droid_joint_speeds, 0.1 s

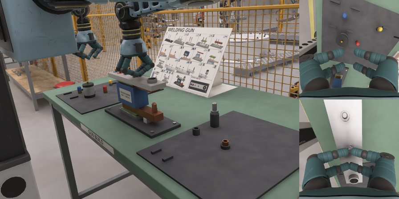R joints 86 25 -99 120 -99 82 -77, 329 -21 149, 0 0 -100, 99 -12 0, 3, tips 19 -8 109, 19 11 109, -19 6 107, -19 -5 107. L joints 97 98 -107 129 -98 83 47, 334 378 164, 0 0 -100, 97 25 0, 18, tips 19 17 109, 19 -17 109, -19 -16 109, -19 17 109. Torso joints 805. Base. Camera -129 -778 381, 52 79 -33, 81 -58 -9

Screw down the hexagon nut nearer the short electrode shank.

[0.03, -0.10, 0.03, 0.02, 0.07, 0.03, 2.33, 1.00, 0.000, 0.011, -0.010, 0.000, 0.000, 0.000, 0.000, -0.011, -0.010, 0.000, 0.012, -0.010, 0.02, 0.01, 0.03, 0.01, 0.03, 0.04, 0.00, 0.84, 0.000, 0.000, 0.000, 0.000, 0.000, 0.000, 0.000, 0.000, 0.000, 0.000, 0.000, 0.000, -0.014, 0.000, 0.000, 0.00]
